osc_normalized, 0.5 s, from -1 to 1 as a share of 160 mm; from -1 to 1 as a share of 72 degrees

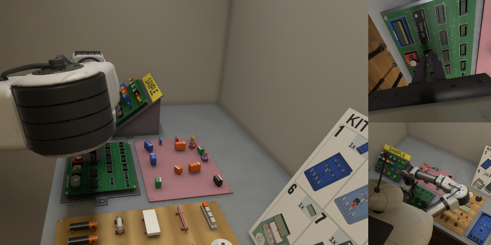R 598 135 888, 0 0 -100, 99 -17 0, 15. Camera 496 -552 1293, 41 81 -41, 91 -42 7

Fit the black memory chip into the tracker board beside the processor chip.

[-0.004, 0.004, -0.040, 0.005, 0.003, 0.000, 1.00]
